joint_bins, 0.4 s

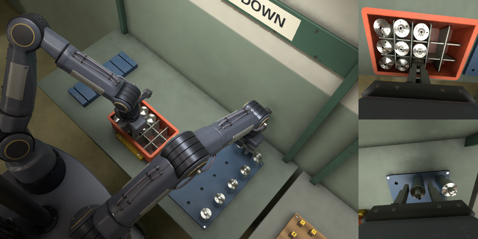R joints -1 52 -16 60 -8 66 -6, 614 -294 58, 0 0 -100, 0 -100 0, 50. L joints -8 39 35 109 -44 61 69, 374 8 92, 0 0 -100, 0 -100 0, 9. Torso joints 511. Base. Camera 79 -458 1138, 37 32 -87, 69 -72 3

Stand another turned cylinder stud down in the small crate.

128 128 128 128 128 129 128 23 128 128 128 128 128 128 128 55 128 128 128 128
